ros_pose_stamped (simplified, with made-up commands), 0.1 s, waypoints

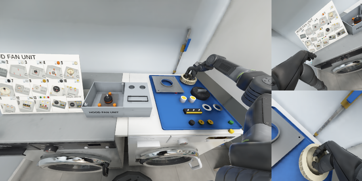R 565 -660 40, 0 0 -100, 98 -18 0, 14, tips 15 31 124, 23 59 125, 6 62 125, -10 40 59, -21 40 53. L 331 420 205, 0 0 -100, -100 9 0, 96, tips 15 12 123, 21 -106 124, 4 -106 125, -13 -107 122, -28 -104 102. Base. Head -20 35. Camera 142 -31 444, 69 -28 -67, -34 -94 5
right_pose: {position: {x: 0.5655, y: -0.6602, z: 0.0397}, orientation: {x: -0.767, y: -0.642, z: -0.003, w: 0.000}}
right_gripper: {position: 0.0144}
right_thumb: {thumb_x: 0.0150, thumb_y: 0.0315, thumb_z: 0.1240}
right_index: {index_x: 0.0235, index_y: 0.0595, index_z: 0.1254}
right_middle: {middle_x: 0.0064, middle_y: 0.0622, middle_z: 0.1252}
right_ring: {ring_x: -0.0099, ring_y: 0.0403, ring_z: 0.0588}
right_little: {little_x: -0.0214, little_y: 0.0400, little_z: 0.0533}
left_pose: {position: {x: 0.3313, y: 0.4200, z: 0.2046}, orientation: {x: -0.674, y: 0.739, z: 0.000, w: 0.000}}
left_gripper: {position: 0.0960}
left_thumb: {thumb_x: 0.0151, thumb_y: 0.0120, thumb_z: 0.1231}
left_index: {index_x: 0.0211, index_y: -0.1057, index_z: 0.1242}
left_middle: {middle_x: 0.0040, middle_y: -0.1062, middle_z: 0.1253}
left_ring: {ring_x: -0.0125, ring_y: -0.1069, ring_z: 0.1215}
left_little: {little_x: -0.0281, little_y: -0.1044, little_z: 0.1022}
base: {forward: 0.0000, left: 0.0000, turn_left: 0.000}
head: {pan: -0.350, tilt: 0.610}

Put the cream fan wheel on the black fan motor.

right_pose: {position: {x: 0.5611, y: -0.5821, z: 0.0722}, orientation: {x: -0.764, y: -0.646, z: -0.001, w: -0.003}}
right_gripper: {position: 0.0000}
right_thumb: {thumb_x: 0.0169, thumb_y: 0.0508, thumb_z: 0.1173}
right_index: {index_x: 0.0216, index_y: 0.0487, index_z: 0.1217}
right_middle: {middle_x: 0.0060, middle_y: 0.0523, middle_z: 0.1212}
right_ring: {ring_x: -0.0096, ring_y: 0.0418, ring_z: 0.0559}
right_little: {little_x: -0.0214, little_y: 0.0415, little_z: 0.0506}
left_pose: {position: {x: 0.3310, y: 0.4207, z: 0.2045}, orientation: {x: -0.677, y: 0.736, z: -0.003, w: 0.000}}
base: {forward: -0.0001, left: -0.0001, turn_left: -0.001}
head: {pan: -0.341, tilt: 0.611}
